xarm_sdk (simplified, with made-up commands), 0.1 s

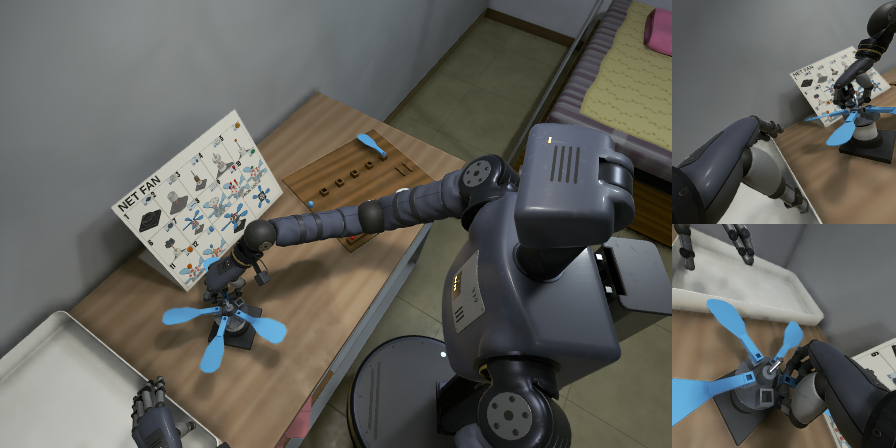R 634 -48 106, -1 16 -99, 91 42 6, 1, tips 16 36 107, 19 58 105, 6 45 63, -10 43 56, -22 42 51. L 668 213 151, 16 -54 -82, -67 55 -50, 96, tips 15 12 123, 21 -106 124, 4 -106 125, -13 -107 122, -28 -104 102. Base. Camera 358 361 1088, 2 -57 -82, -99 -11 5
right.set_servo_cartesian([634.4, -48.2, 105.5, 176.7, -8.5, 115.4])
right.set_gripper_position(5)
right.move_thumb(15.6, 36.1, 106.6)
right.move_index(18.6, 58.4, 105.3)
right.move_middle(6.2, 44.7, 63.0)
right.move_ring(-10.4, 42.8, 55.6)
right.move_little(-22.0, 41.7, 51.0)
left.set_servo_cartesian([667.9, 212.8, 151.3, -148.7, -15.7, -139.1])
left.set_gripper_position(850)
left.move_thumb(15.1, 12.0, 123.1)
left.move_index(21.1, -105.7, 124.2)
left.move_middle(4.0, -106.2, 125.3)
left.move_ring(-12.5, -106.9, 121.5)
left.move_little(-28.1, -104.4, 102.2)
base.move(0.0, 0.0, 0.0)

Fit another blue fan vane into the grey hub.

right.set_servo_cartesian([634.6, -48.0, 98.7, 176.8, -8.4, 115.4])
right.set_gripper_position(1)
right.move_thumb(20.6, 56.5, 93.1)
right.move_index(22.6, 41.4, 94.3)
right.move_middle(6.2, 44.7, 63.4)
right.move_ring(-10.6, 43.0, 55.2)
right.move_little(-21.5, 41.4, 51.3)
left.set_servo_cartesian([668.3, 212.6, 151.1, -148.8, -15.7, -139.1])
